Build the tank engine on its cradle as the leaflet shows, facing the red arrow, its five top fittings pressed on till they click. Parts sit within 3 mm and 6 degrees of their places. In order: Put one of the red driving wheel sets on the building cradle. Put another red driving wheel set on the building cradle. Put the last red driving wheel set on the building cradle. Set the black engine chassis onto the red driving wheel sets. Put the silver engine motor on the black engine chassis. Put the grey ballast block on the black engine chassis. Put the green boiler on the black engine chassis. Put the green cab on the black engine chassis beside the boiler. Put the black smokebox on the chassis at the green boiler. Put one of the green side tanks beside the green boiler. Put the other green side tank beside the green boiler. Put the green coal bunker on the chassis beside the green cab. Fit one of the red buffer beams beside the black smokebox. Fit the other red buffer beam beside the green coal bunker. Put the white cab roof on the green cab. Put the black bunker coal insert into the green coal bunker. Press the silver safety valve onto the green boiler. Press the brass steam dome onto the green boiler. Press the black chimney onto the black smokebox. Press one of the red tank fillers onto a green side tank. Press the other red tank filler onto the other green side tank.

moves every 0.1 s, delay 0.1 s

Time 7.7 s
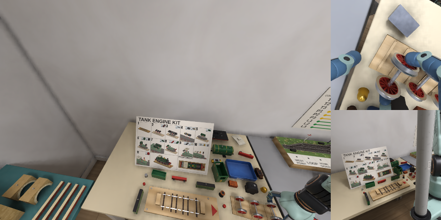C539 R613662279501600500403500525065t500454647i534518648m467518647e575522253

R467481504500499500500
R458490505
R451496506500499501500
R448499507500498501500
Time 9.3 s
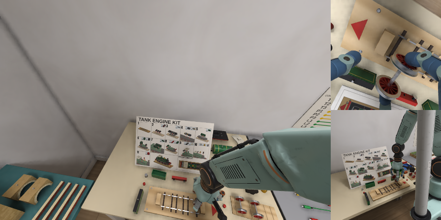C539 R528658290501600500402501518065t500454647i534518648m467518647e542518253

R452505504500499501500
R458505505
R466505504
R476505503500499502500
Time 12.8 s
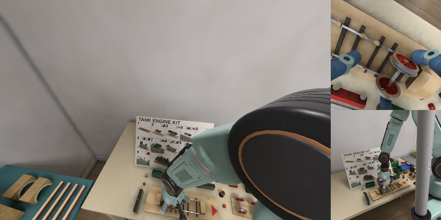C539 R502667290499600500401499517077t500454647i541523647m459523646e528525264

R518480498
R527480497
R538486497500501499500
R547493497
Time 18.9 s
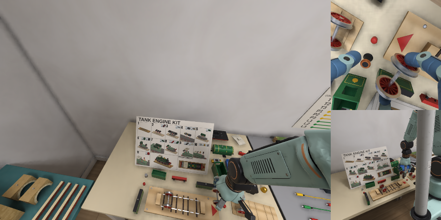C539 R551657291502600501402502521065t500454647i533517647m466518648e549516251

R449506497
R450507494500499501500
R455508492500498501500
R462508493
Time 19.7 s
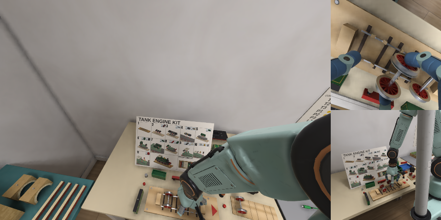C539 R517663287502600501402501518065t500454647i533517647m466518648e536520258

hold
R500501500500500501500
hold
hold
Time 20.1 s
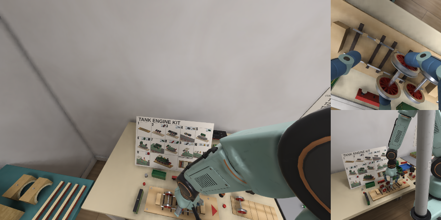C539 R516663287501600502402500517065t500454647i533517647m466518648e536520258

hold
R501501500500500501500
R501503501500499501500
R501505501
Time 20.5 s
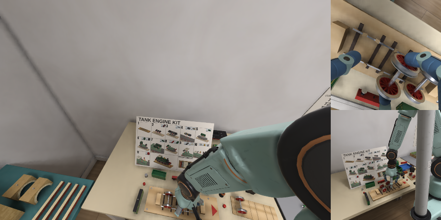C539 R516664287500600502401499517065t500454647i533517647m466518648e536521259

R500505501
R500504501
R500504500
R500504500
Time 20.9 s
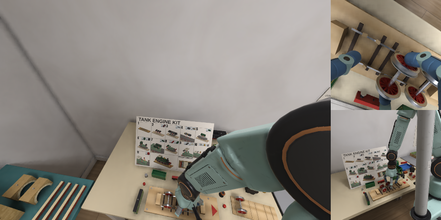C539 R516666288500600502401499516065t500454647i533517647m466518648e536521260

R500504500
R500503500
R500502500
hold
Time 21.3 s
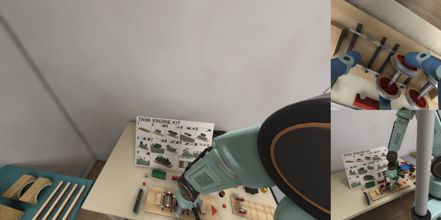C539 R516667287500600502401499517065t500454647i533517647m466518648e535523262

hold
Ri507504500m493504500
hold
Ri508505501m492505501
Ri506504500m495504500
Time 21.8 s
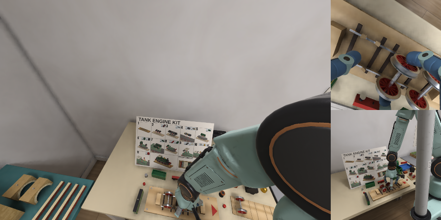C539 R516667287500600502401499517073t500454647i538520647m461521648e535523262

Ri502503499m499502499
Ri500501499
Rm501500499
Ri499500500
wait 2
R502492500
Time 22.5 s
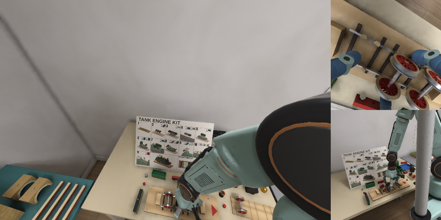C539 R516667288500600502401499516077t500454647i541523647m459523647e535523262

R504483499
R510477499500500499500
R517476500499500498500
R529482501498501497500
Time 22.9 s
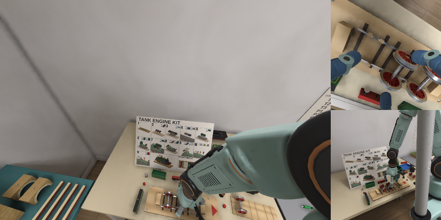C539 R519660287500600502401500516077t500454647i541523647m459523647e540517253

R540489501498502495500
R547496502498502493500
R551500503498502492500
R552502502498502492500
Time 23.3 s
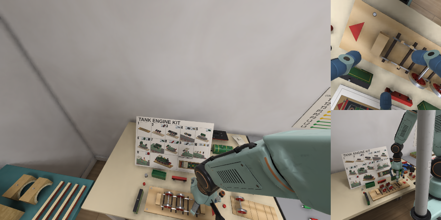C539 R537656288507600499402508519077t500454647i541523647m459523647e546516250

R553502501499501493500
R554501498499501492500
R552501496498502492500
R549502495498502492500
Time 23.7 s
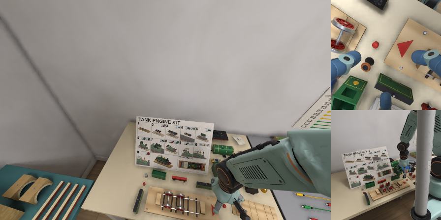C539 R558656288516599497403516520077t500454647i541523647m459523647e550516250

R547503496499502493500
R540504497499501494500
R532504499499501494500
R523504500
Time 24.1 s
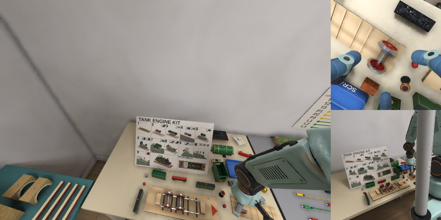C539 R578657286524597494406524522077t500454647i541523647m459523647e554518253

R515504500500501497500
R508503500
hold
hold
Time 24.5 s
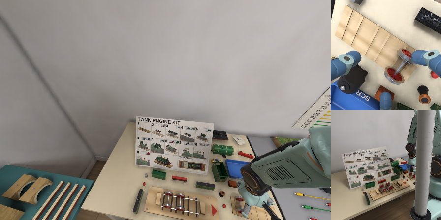C539 R586659286528596493407528523077t500454647i541523647m459523647e557519256

hold
R500505500
R499510500
R499514500
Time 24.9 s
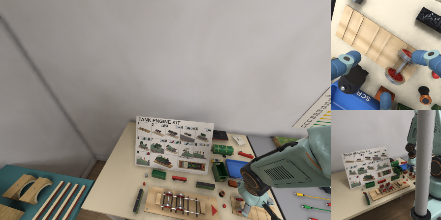C539 R585661286528596493407529523077t500454647i541523647m459523647e558520259

R500515500
R500514500499500499500
R500512500
R500509500
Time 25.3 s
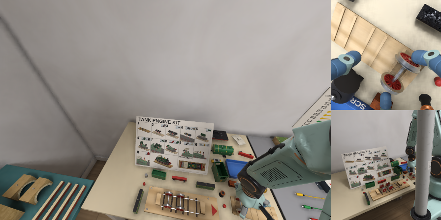C539 R585667286529595492407530523077t500454647i541523647m459523647e559524265

R500506500
R500503500
hold
hold
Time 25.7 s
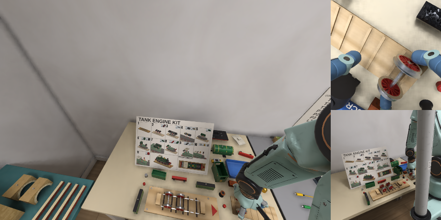C539 R585669286529595492407530523077t500454647i541523647m459523647e560525267

Ri493496500m507496500
hold
Ri493496500m507496500
Ri494496500m506497500
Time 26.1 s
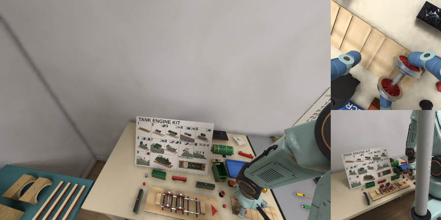C539 R585669286529595492407530523068t500454647i535520647m465520647e560525267

Ri494496500m506497500
Ri493497499m507497499
Rm506498499
Ri494499499
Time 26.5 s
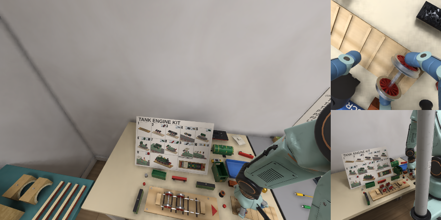C539 R585669286529595492407530523065t500454647i533518647m466518647e560525267

hold
hold
R496494500
R490488500500499500500
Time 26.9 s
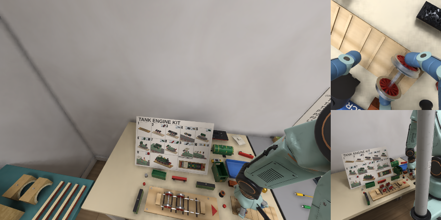C539 R585669286529595492407530523065t500454647i533518647m466518647e559525267

R482482499
R474479499501499501500
R468481500
R463487501500498500500
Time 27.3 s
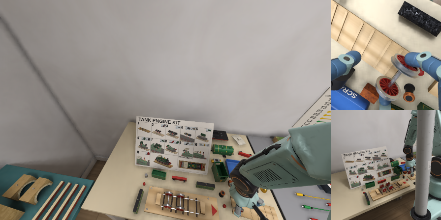C539 R576661286529596494407529522065t500454647i533518647m466518647e554520259

R456493501
R452498500500498501500
R450501499500498501500
R451502498500498501500
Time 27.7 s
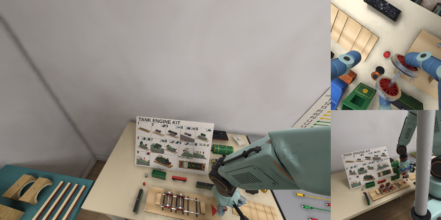C539 R554658286530595495407530519065t500454647i533518647m466518647e545518255

R454503499500498501500
R458505499500498501500
R464506500
R472507500500499501500
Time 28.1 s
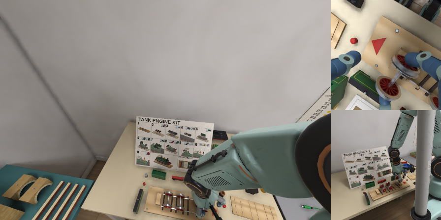C539 R537659285530595496406530516065t500454647i533518647m466518647e539519257

R480507500
R486506500500499501500
R493503500
hold
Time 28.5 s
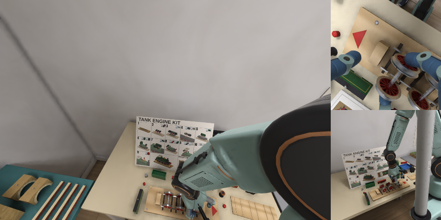C539 R529662285530595497406530515065t500454647i533518647m466518647e533522260

hold
hold
R500501500
R500503500499500501500
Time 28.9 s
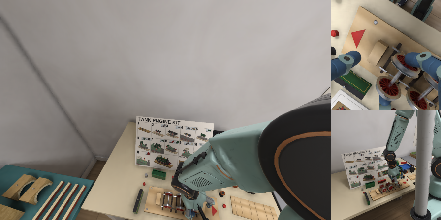C539 R529662285529596497406529515065t500454647i533518647m466518647e533522260

R500504501
R500504501
R500505501
R500505500
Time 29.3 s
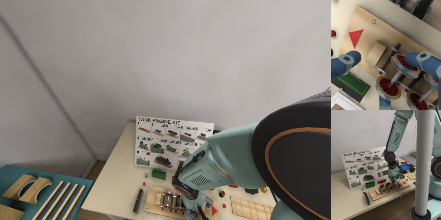C539 R529664285529596496405529515065t500454647i533518647m466518647e533523262

R500505500
R499504500
R500503500
R500503500
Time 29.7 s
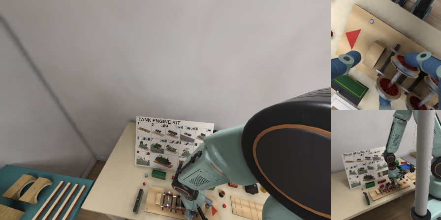C539 R529666285529596496405529515065t500454647i533518647m466518647e532524264

hold
hold
hold
Rt500488500i508505501m492505501
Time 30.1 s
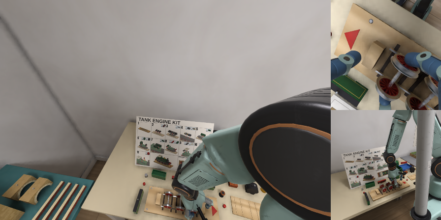C539 R529666285529596496405529515065t500454647i533518647m466518647e531524264

hold
Rt500488500i509505501m491505501
Rt500491499i509505500m492505500
Rt500493500i508506500m492506500
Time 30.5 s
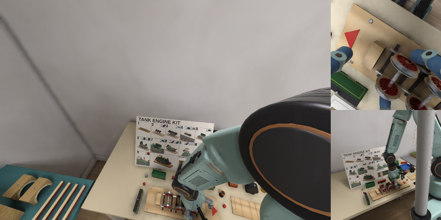C539 R529666285529596496405529515089t500440647i543523648m457523648e531524264

Rt500495500i508506500m492506500
Rt500496500i508506499m492506499
Rt500496500i509505499m491505499
Rt500496500i509505499m491505499
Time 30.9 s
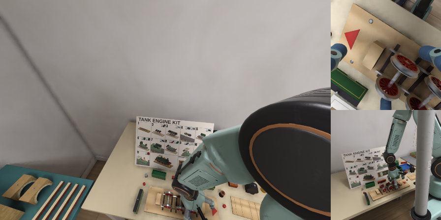C539 R529666285529596496405529515106t500434647i551529648m449530648e531524264

Rt500497500i507504499m493504499
Rt500497500i506504499m494504499
Rt500497500i505503499m495503499
R500499501t500497500
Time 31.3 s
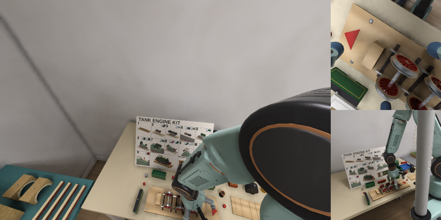C539 R529666285529596496405529515123t500430647i560534647m440535647e531524264

R502493503500501501500
R505485507
R510476514500502501500
R516472519501503501500
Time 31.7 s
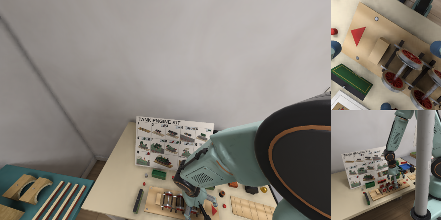C539 R531660289527596495405527517128t500428647i562536647m437536646e536521260

R525477524502504502500
R534485527502505503500
R542492527501506502500
R547496527502506502500
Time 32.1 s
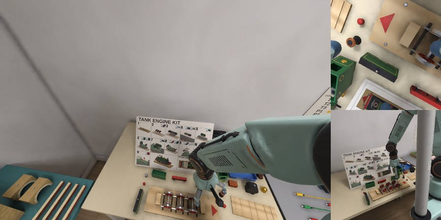C539 R545652300522597496406523524128t500428647i562536647m437536646e544519256

R549498525502505502500
R550498523502505502500
R551499522502506502500
R551499522502505502500
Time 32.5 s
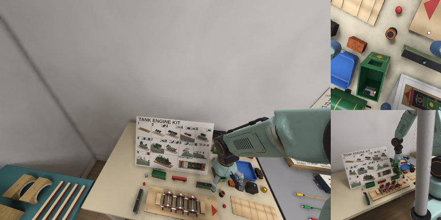C539 R567652311517598496407518533128t500428647i562536647m437536646e552521260

R551499524502505502500
R549499526502506502500
R547500529502506502500
R544502533502506502500
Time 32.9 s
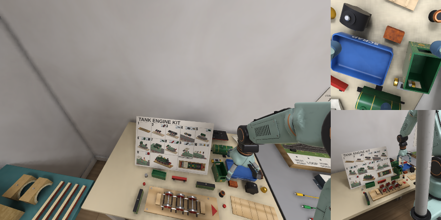C539 R586651321513599497409513540128t500428647i562536647m437536646e559524265

R536503540502507503500
R528504546502507503500
R514504551502507503500
R500504554501507503500
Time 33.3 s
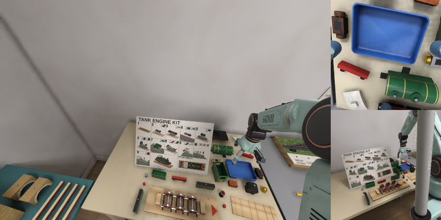C539 R600653342507600498414507551128t500428647i562536647m437536646e569537279

R487504552501505503500
R478504550502505502500
R472505547502504502500
R468508545501504502500
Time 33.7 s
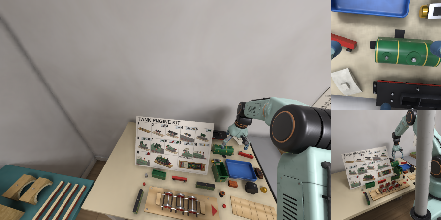C539 R591655365503600498418503557128t500428647i562536647m437536646e568551291

R468511541501503502500
R469513536502502502500
R472513530501502501500
R477511524501502501500
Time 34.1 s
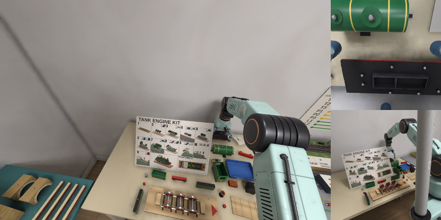C539 R578660380501600499421501561128t500428647i562536647m437536646e563565301

R483510517
R489507510
R494504505
hold
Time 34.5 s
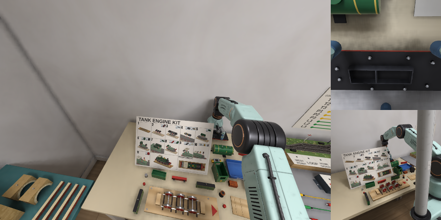C539 R572663385500600499421500561128t500428647i562536647m437536646e561572304

hold
hold
R499505500500501500500
R497511500
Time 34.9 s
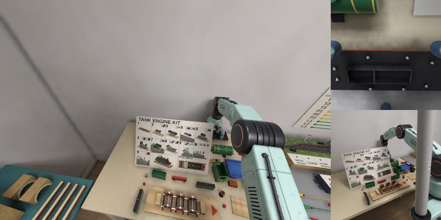C539 R572664386500600500421500562128t500428647i562536647m437536646e561572304

R497514500
R499514500
R500512500
R500508500
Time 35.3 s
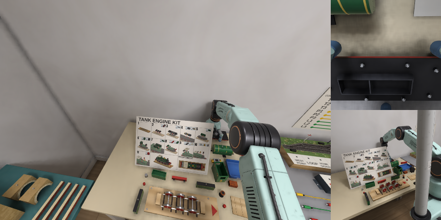C539 R571669385500600499422500562128t500428647i562536647m437536646e560574305

hold
R500501500
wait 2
Rt500507501i493496501m507496501
Rt500514502i486492502m513492502
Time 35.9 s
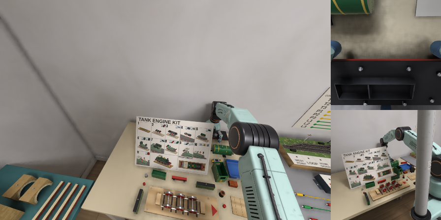C539 R571671386500600500422500562128t500428647i562536647m438536646e560576305

Rt500513502i486492502m513492502
Rt500510501i488493501m514492502
Rt500508500i489494500m514492501
Rt500508500i487495500
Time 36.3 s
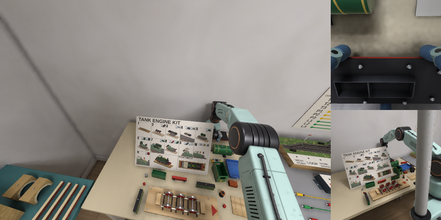C539 R571671386500600500422500562103t500441649i550527648m446531648e560576305

Rt500509500i484496500
Rt500511499i483498499
Rt500512499i483501499
Rt500512498i483503498
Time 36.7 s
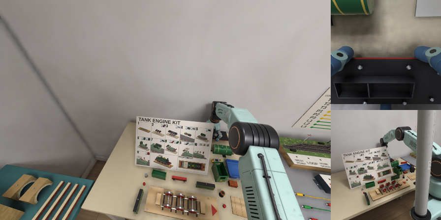C539 R571671385500600500422500562096t500446648i545523648m444532648e560576305

hold
hold
R500491499
R499480498
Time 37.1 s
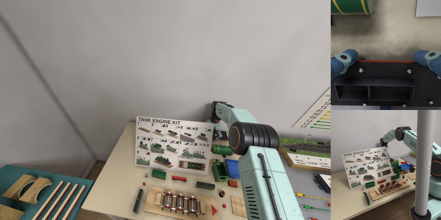C539 R571671385500600499422500562094t500451647i541526648m441533647e560575305

R498467497
R497457496
R497450494
R497446493
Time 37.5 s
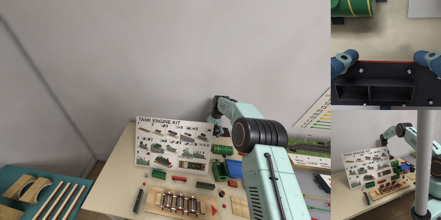C539 R570655384500600500422500562094t500451647i541527648m441533647e559564301

R495445491
R493445489
R491447485500500500500
R489447482
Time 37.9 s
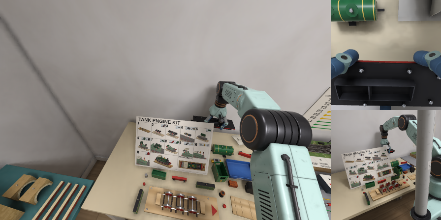C539 R568631380500600500422500562094t500451647i541527648m441533647e557550293

R488449480
R488450480
R488453479
R486460477
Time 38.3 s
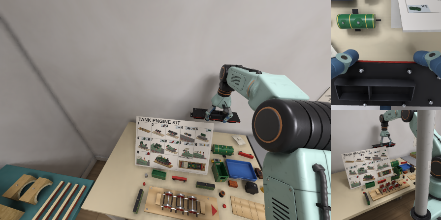C539 R563609371500600500422500562094t500451647i541527648m441533647e554537283

R483471473
R480483467
R476492460
R473498455500500500500
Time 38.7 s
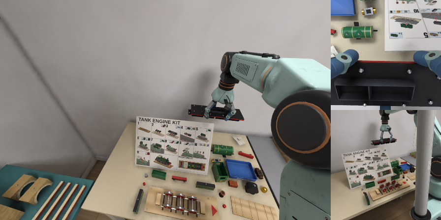C539 R556599360500600500422500562094t500451647i541527648m441533647e552529273

R473506456
R474514458
R476523462
R477529463
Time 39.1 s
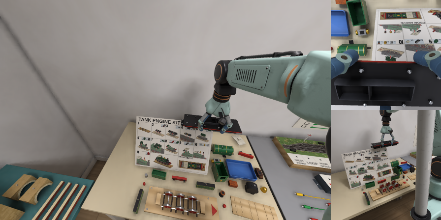C539 R544603339501600501422500562094t500451647i541527648m441533647e548517253

R477532463
R477532462
R477532463500501500500
R477533462
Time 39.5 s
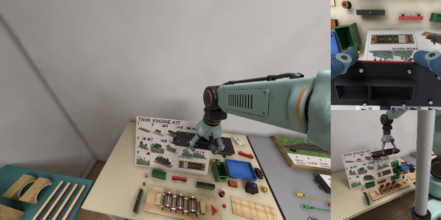C539 R533618322501600500422500562094t500451647i541527648m441533647e547514245

R478532463
R477533463
R477533463
R478532463
